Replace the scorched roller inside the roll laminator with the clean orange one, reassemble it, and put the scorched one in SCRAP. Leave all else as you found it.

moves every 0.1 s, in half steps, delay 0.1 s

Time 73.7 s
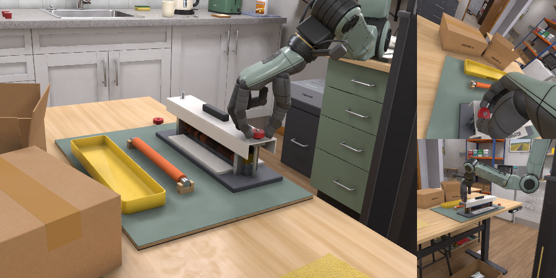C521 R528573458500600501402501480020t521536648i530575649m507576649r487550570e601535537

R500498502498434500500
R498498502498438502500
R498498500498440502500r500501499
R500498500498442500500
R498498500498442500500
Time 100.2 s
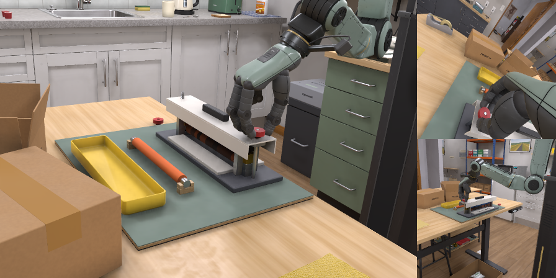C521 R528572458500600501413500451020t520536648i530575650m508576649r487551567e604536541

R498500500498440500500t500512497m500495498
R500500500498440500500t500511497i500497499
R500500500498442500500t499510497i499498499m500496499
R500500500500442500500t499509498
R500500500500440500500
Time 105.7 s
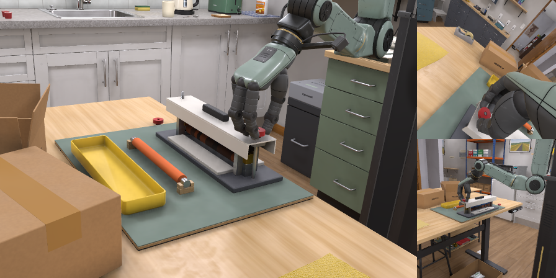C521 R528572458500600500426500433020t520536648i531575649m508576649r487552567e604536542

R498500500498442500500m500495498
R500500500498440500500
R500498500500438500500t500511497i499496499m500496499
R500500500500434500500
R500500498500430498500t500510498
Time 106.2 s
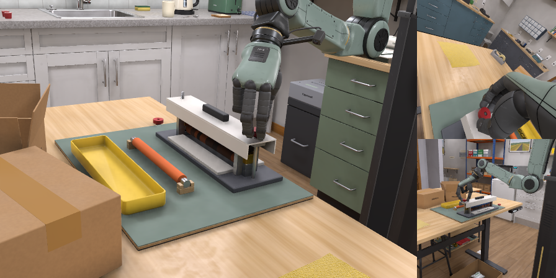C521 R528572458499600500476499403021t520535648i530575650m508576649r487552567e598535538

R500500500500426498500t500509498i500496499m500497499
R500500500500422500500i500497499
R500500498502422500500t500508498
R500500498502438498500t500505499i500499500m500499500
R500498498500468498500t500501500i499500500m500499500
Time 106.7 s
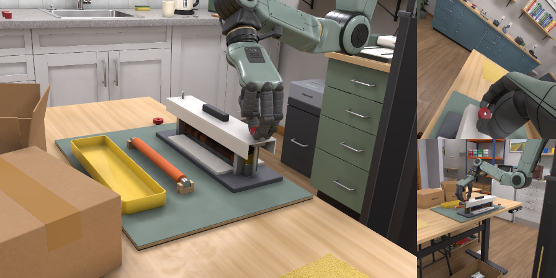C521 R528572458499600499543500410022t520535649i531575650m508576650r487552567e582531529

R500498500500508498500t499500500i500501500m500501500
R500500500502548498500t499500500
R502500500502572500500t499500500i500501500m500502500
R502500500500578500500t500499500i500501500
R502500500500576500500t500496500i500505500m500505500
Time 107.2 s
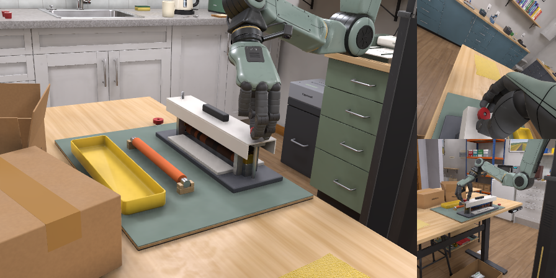C521 R528572458501600500494500400026t519532649i531577650m508578650r487552567e591534535

R500502500500572500500t501493499i500508500m500506500r500498505
R500502500500568502500t500495499r500497508
R502502500502564502500t500498500i500503500r500497508
R502500500502560500500r500499507
R500500500500558500500r500500505
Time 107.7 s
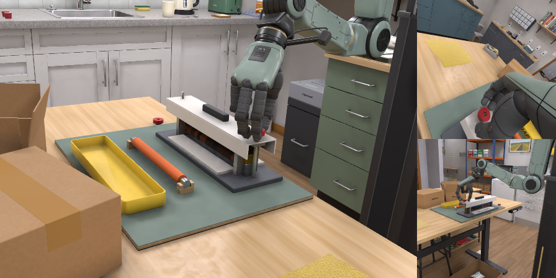C521 R528572458501600500441501419038t520527649i531584650m508584650r487548576e603536541

R500500500500558502500t500501500
R500502500500558502500
R502502500500558500500
R502500500502560500500
R500500500502562500500
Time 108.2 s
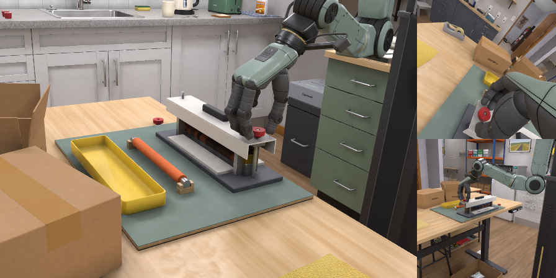C521 R528572458500600500407500463037t520528649i531584650m508584650r487549579e604536541

R498500498500564500500t500504500i500496500m500496500
R500500498500568500500t500505500i500495500m500495500
R500500498502574498500t500505500i500495500m500495500
R500500500502578498500t500505500i500495500m500495500
R500500500502564498500t500501500i500499500m500499500
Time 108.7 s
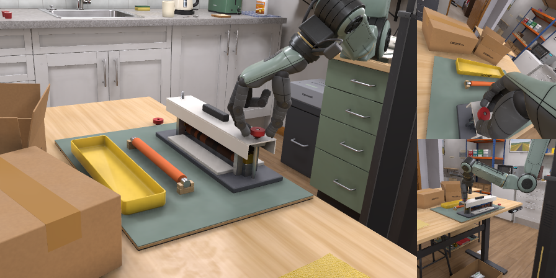C521 R528572458500600499405500530026t520533649i531578650m508578650r487549579e597534528

R500500498502532498500t500506498i500498499m500498499r500500499
R500500500500508498500t501513496i499495498m500495497r500500496
Rt501514496i499494498m500494497
R500498502500500500500m500494498r500500496
Rt501514496i499494499m499494498r500500497
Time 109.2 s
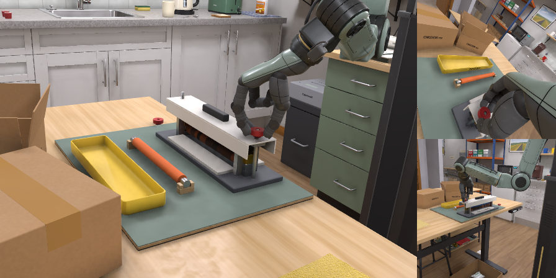C521 R528572458500600500410500544021t520536648i530576649m508577649r487549575e596533523

Rt501515496m499493498r500500497
R500498500500484500500t501516495i499493498m500492497r500501497
R500498500500450500500i499492498r500501497
R500498502500426500500t501517496r500501497
R500498502498422500500
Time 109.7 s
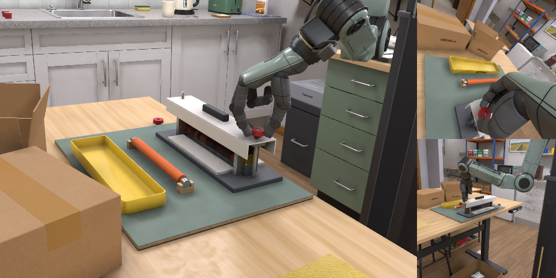C521 R528572458500600500401500512020t520536648i531575649m508576649r487550570e599535531

R500500500498426500500r500501497
R498500500500432500500
R500500500498438500500t500513496i499494498m499494498r500501498
R500500500498440502500t499510497i499496499m500495499
R500498500498440502500t499508497i500497499m500496499
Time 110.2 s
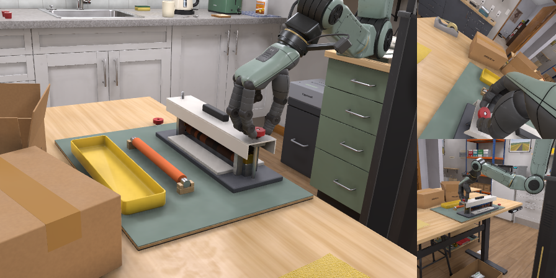C521 R528572458500600500413500450020t520536648i530575650m508576649r487551567e604536542

R500498500500442500500t500508498
R500500500500442500500
R500498500498440500500t500511497i499496499m500494498
R500498500500440500500t500513497i499495499
R500498500500438500500m500493498
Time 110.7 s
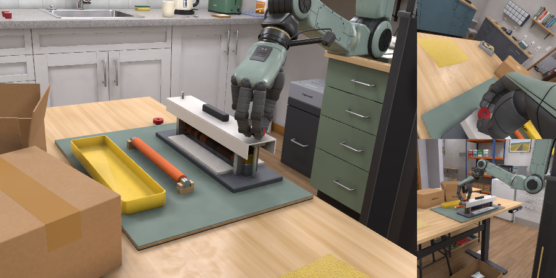C521 R528572458500600500460500409020t520536648i531575650m508576650r487551567e601536541

R500498500500436500500
R500498500500438500500t501511497m500494498
R500498500500454498500t501509498i499497499m500496499
R500494500500470498500t501512497i499496499m500494498r500500501
R500492498500482498500t502518495i499493498m499491497
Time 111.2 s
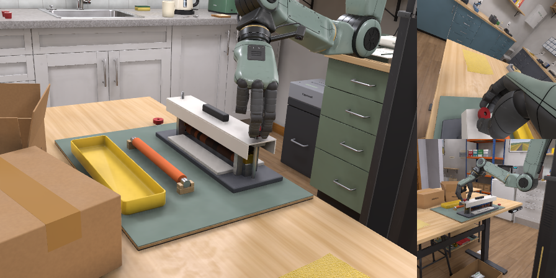C521 R528571458500600499501499400021t519536648i531575650m508577650r487551567e592534535

R500494500500490500500i499492497m499490496
R500496500500496500500t502519494i499491497
hold
hold
R500486500
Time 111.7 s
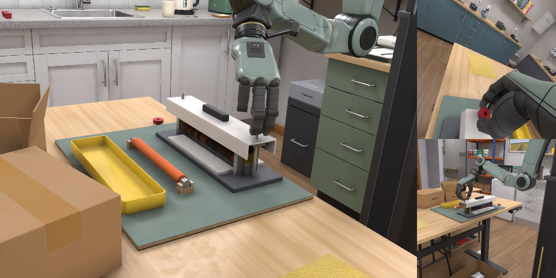C521 R528570458500600499506499400019t520537648i531574649m508576650r487551568e590534534

R497472504
R489474516
R479482535502504500500
R464484558500510500500
R450484576500512500500
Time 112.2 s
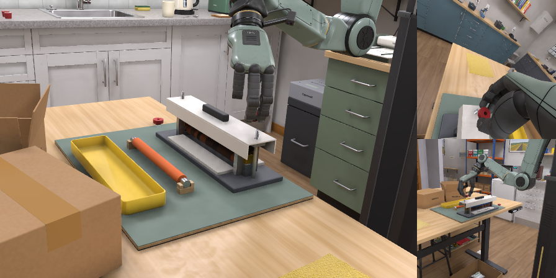C521 R523564465500600499502499400019t520537648i531574649m508576650r487551568e589534535

R444488585500516498500
R442492586502520498500
R442494586502522500500
R442496586502526500500
R442498588502528500500
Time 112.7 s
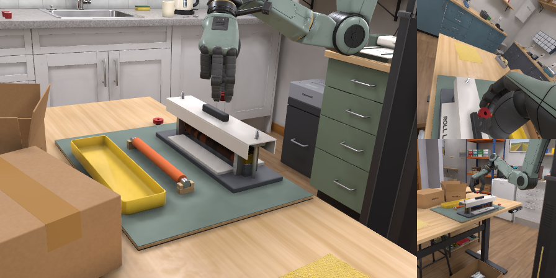C521 R506561492501600499480499402019t520537648i531574649m508576650r487551568e586534540

R442500588502528500500
R442504588502530500500
R442508588502532500500
R442512586502532500500
R442514586502532500500
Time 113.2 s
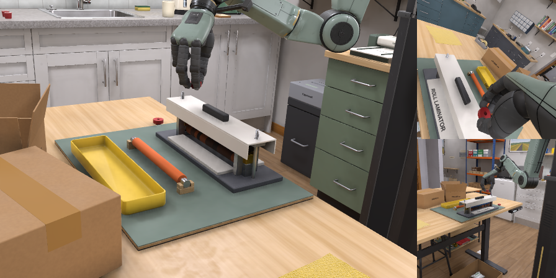C521 R491563514501600499455499411019t520537648i531574649m508576650r487551568e582533544

R442516586502532502500
R444522587502532502500
R444528585502530500500
R445532583504528501500
R447540581504528501500
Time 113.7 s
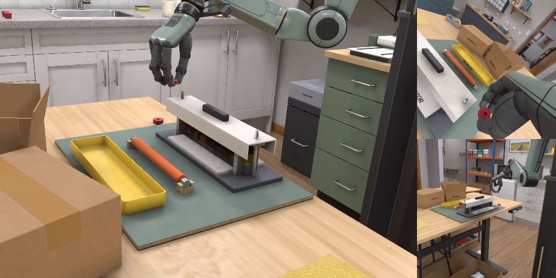C521 R476570538501600499431500427019t520537648i531574649m508576650r487551568e575531550

R448550575502526500500
R454562568502522502500
R459572561502520502500
R470580547502518502500
R480582531502514502500
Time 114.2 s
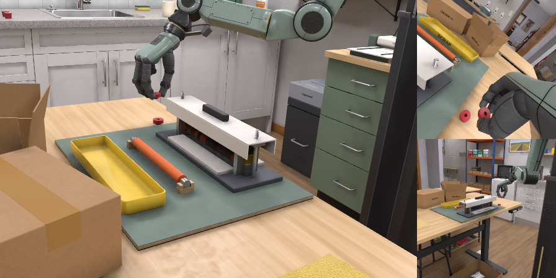C521 R464590557501600499417500444019t520537648i531574649m508576650r487551568e569528555

R489570514
R495550503502504500500
R500532498
R500518498502500502500t501514496i498493498m500493497
R500508498t500505499i499498499m500497499
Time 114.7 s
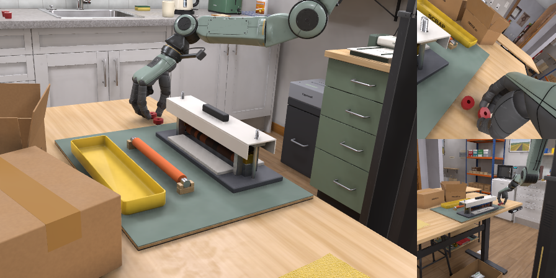C521 R463600558500600500416500446019t520537648i531574649m508576650r487551568e567527556

Rt500499500i500501500m500501500
hold
Ri500501500m500501500
Rt500499500i500501500m500501500
Rt500498500i500503500m500503500
Rt500493500i500508500m500507500r500499503
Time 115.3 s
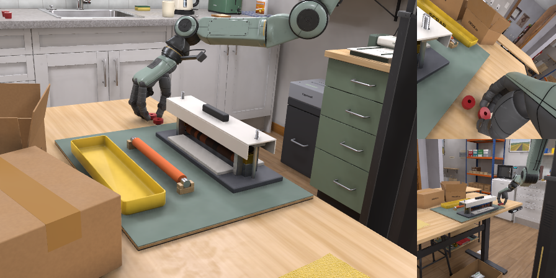C521 R463600558500600500416500446024t519534648i531577649m508579650r487551568e567527556

Rt500491500m500507500r500499506
Rt500491500r500499506
Rt500493500m501501500r500499507
R500502500r500499506
Rt501499500r500499504
